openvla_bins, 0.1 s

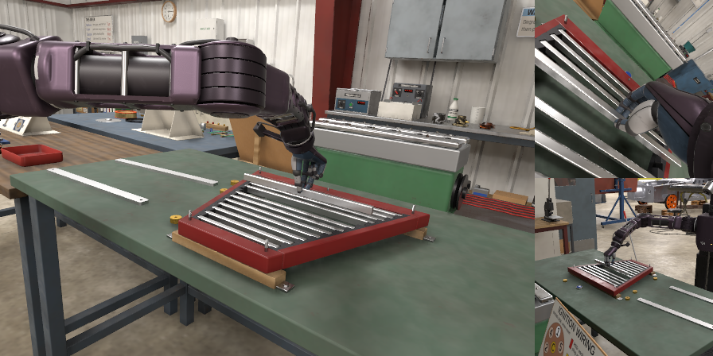R 80 21 849, -7 96 27, 60 -18 78, 7, tips 12 31 104, 20 51 105, 6 51 105, -8 36 47, -19 35 43. Base. Camera 335, 7 -96 -27

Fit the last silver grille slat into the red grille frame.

128 130 129 128 128 128 0 128 128 128 128 128 128 128 128 128 128 128 128 128 128 128 128 128 128
